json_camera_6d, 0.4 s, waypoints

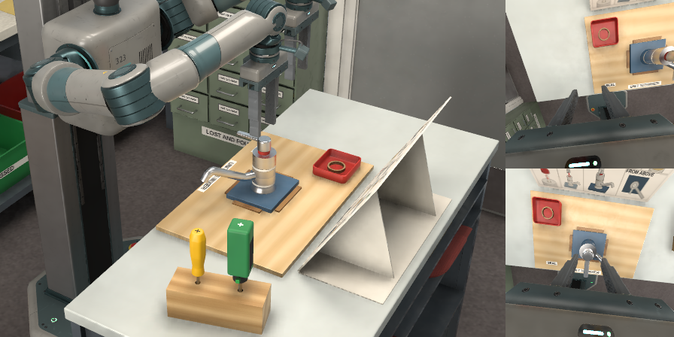R 23 -98 1883, -1 84 55, -52 46 -72, 56. L 107 -245 2082, -1 84 55, -49 47 -73, 58. Camera 1150, 1 -83 -55
{"right": {"position": [0.023, -0.098, 1.883], "rotation": [0.855, 0.293, -0.427, -0.518, 0.462, -0.720], "gripper": 0.056}, "left": {"position": [0.107, -0.245, 2.082], "rotation": [0.870, 0.281, -0.405, -0.493, 0.472, -0.731], "gripper": 0.058}}

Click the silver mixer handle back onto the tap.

{"right": {"position": [-0.048, -0.093, 1.823], "rotation": [0.855, 0.293, -0.427, -0.518, 0.465, -0.718], "gripper": 0.071}, "left": {"position": [0.107, -0.245, 2.082], "rotation": [0.863, 0.288, -0.415, -0.505, 0.470, -0.724], "gripper": 0.058}}
